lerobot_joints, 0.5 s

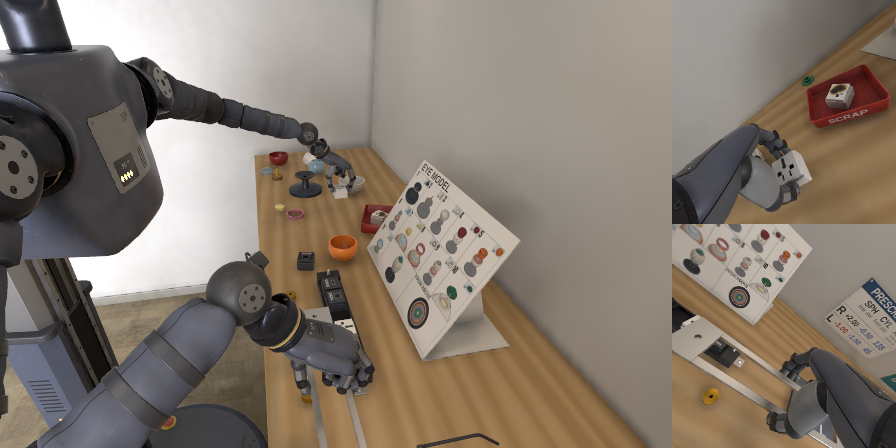R joints 5 45 -23 133 24 -80 37, 427 -221 136, 0 -1 -100, 99 13 0, 53, tips 15 13 124, 23 81 125, 6 81 126, -10 43 56, -22 42 51. L joints 16 73 -31 69 81 -33 -3, 504 622 74, 1 1 -100, -98 -17 -1, 38, tips 15 -20 124, 24 -73 125, 7 -73 125, -10 -42 56, -22 -42 51. Torso joints 775. Base. Camera 416 -594 610, 5 87 -49, 100 -6 -1
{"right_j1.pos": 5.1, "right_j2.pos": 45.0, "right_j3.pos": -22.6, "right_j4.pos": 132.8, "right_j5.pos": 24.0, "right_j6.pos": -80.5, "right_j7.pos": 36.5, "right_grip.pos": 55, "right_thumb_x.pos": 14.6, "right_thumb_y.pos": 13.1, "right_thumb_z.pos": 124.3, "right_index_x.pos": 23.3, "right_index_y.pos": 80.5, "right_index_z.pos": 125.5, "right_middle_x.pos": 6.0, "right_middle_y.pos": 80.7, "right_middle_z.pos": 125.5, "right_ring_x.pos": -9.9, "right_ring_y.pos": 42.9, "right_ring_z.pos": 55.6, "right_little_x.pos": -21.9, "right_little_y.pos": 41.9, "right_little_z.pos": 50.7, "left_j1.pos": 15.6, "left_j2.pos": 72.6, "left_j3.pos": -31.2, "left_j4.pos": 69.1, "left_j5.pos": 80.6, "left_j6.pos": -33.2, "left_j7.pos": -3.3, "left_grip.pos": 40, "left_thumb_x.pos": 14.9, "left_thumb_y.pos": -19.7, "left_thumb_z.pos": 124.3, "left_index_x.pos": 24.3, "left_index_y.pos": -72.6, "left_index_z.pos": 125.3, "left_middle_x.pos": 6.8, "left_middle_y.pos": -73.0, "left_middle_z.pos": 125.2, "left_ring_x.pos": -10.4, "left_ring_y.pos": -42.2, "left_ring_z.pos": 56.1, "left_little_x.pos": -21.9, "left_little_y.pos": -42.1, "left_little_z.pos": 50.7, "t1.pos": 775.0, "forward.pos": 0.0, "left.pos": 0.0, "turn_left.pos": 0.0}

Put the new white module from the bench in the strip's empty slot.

{"right_j1.pos": 5.2, "right_j2.pos": 45.0, "right_j3.pos": -22.6, "right_j4.pos": 132.9, "right_j5.pos": 24.1, "right_j6.pos": -80.6, "right_j7.pos": 36.5, "right_grip.pos": 40, "right_thumb_x.pos": 15.7, "right_thumb_y.pos": 37.2, "right_thumb_z.pos": 120.2, "right_index_x.pos": 22.5, "right_index_y.pos": 69.1, "right_index_z.pos": 123.5, "right_middle_x.pos": 6.1, "right_middle_y.pos": 68.1, "right_middle_z.pos": 122.3, "right_ring_x.pos": -10.0, "right_ring_y.pos": 43.2, "right_ring_z.pos": 55.5, "right_little_x.pos": -21.2, "right_little_y.pos": 41.1, "right_little_z.pos": 51.3, "left_j1.pos": 2.7, "left_j2.pos": 85.1, "left_j3.pos": -29.3, "left_j4.pos": 93.6, "left_j5.pos": 45.1, "left_j6.pos": -25.0, "left_j7.pos": 44.2, "left_grip.pos": 25, "left_thumb_x.pos": 17.2, "left_thumb_y.pos": -48.9, "left_thumb_z.pos": 116.2, "left_index_x.pos": 22.5, "left_index_y.pos": -57.1, "left_index_z.pos": 121.4, "left_middle_x.pos": 6.0, "left_middle_y.pos": -58.2, "left_middle_z.pos": 120.2, "left_ring_x.pos": -10.6, "left_ring_y.pos": -42.4, "left_ring_z.pos": 56.0, "left_little_x.pos": -21.2, "left_little_y.pos": -41.3, "left_little_z.pos": 51.1, "t1.pos": 775.0, "forward.pos": 0.0, "left.pos": 0.0, "turn_left.pos": 0.0}
